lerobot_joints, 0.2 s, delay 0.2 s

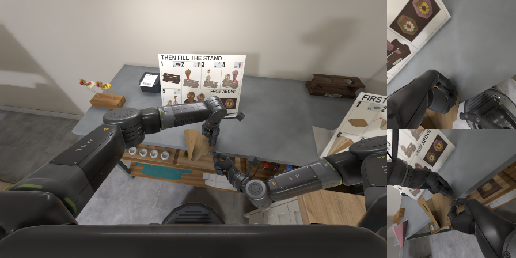R joints 61 48 -129 125 -39 -54 -143, 309 -63 41, 29 93 -23, 75 -37 -56, 0, tips 32 78 95, 29 108 121, 5 40 64, -10 37 59, -22 38 54. L joints 66 -2 -90 66 64 -79 64, 414 -93 13, -54 5 -84, -84 8 54, 0, tips 15 -39 122, 23 -48 124, 5 -47 123, -10 -41 60, -22 -41 54. Torso joints 387. Base. Head 0 54. Camera 64 -2 620, 59 0 -81, 0 -100 0
{"right_j1.pos": 61.4, "right_j2.pos": 47.9, "right_j3.pos": -129.3, "right_j4.pos": 125.2, "right_j5.pos": -39.3, "right_j6.pos": -54.4, "right_j7.pos": -143.1, "right_grip.pos": 0, "right_thumb_x.pos": 32.5, "right_thumb_y.pos": 78.4, "right_thumb_z.pos": 94.6, "right_index_x.pos": 28.5, "right_index_y.pos": 108.2, "right_index_z.pos": 121.5, "right_middle_x.pos": 5.5, "right_middle_y.pos": 40.0, "right_middle_z.pos": 63.7, "right_ring_x.pos": -9.8, "right_ring_y.pos": 37.3, "right_ring_z.pos": 58.5, "right_little_x.pos": -21.9, "right_little_y.pos": 37.8, "right_little_z.pos": 54.4, "left_j1.pos": 66.4, "left_j2.pos": -1.6, "left_j3.pos": -89.8, "left_j4.pos": 66.1, "left_j5.pos": 63.8, "left_j6.pos": -79.4, "left_j7.pos": 64.3, "left_grip.pos": 0, "left_thumb_x.pos": 14.5, "left_thumb_y.pos": -38.5, "left_thumb_z.pos": 122.2, "left_index_x.pos": 23.2, "left_index_y.pos": -47.7, "left_index_z.pos": 123.6, "left_middle_x.pos": 4.7, "left_middle_y.pos": -46.6, "left_middle_z.pos": 123.0, "left_ring_x.pos": -9.9, "left_ring_y.pos": -41.4, "left_ring_z.pos": 60.0, "left_little_x.pos": -21.5, "left_little_y.pos": -40.6, "left_little_z.pos": 54.4, "t1.pos": 387.4, "forward.pos": 0.0, "left.pos": 0.0, "turn_left.pos": 0.0, "pan.pos": -0.1, "tilt.pos": 54.1}

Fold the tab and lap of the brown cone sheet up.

{"right_j1.pos": 55.3, "right_j2.pos": 46.3, "right_j3.pos": -125.9, "right_j4.pos": 119.5, "right_j5.pos": -42.7, "right_j6.pos": -52.8, "right_j7.pos": -141.8, "right_grip.pos": 0, "right_thumb_x.pos": 31.9, "right_thumb_y.pos": 77.9, "right_thumb_z.pos": 93.8, "right_index_x.pos": 28.5, "right_index_y.pos": 110.3, "right_index_z.pos": 121.7, "right_middle_x.pos": 5.5, "right_middle_y.pos": 39.9, "right_middle_z.pos": 63.7, "right_ring_x.pos": -9.9, "right_ring_y.pos": 37.6, "right_ring_z.pos": 58.5, "right_little_x.pos": -21.7, "right_little_y.pos": 37.8, "right_little_z.pos": 54.3, "left_j1.pos": 67.4, "left_j2.pos": 0.5, "left_j3.pos": -88.2, "left_j4.pos": 63.3, "left_j5.pos": 65.4, "left_j6.pos": -79.3, "left_j7.pos": 59.1, "left_grip.pos": 0, "left_thumb_x.pos": 17.4, "left_thumb_y.pos": -63.2, "left_thumb_z.pos": 112.0, "left_index_x.pos": 21.4, "left_index_y.pos": -40.2, "left_index_z.pos": 120.0, "left_middle_x.pos": 4.4, "left_middle_y.pos": -39.5, "left_middle_z.pos": 118.9, "left_ring_x.pos": -9.9, "left_ring_y.pos": -41.4, "left_ring_z.pos": 61.0, "left_little_x.pos": -21.5, "left_little_y.pos": -39.6, "left_little_z.pos": 55.4, "t1.pos": 387.7, "forward.pos": 0.0, "left.pos": 0.0, "turn_left.pos": 0.0, "pan.pos": -0.1, "tilt.pos": 54.1}
